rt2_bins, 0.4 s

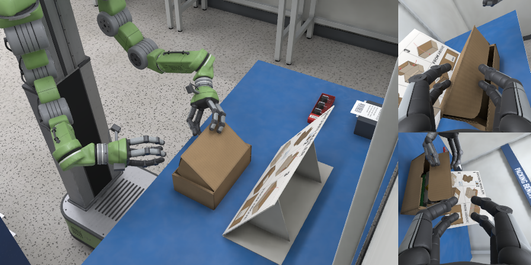R 583 -234 222, 72 67 -18, 36 -13 92, 24, tips 18 -20 146, 18 20 147, -18 20 147, -18 -20 147. L 621 -39 157, 51 -75 -42, -80 -24 -55, 50, tips 19 33 146, 18 -33 147, -18 -35 147, -18 37 147. Base. Camera 1199 -897 1180, -41 58 -71, 84 53 -5

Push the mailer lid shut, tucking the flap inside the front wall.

0 127 113 137 141 160 125 208 128 128 128 128 128 128 128 128 128 128 128 128 118 129 111 129 116 128 133 128 132 128 128 124 128 128 125 129 128 131 127 128 128 128
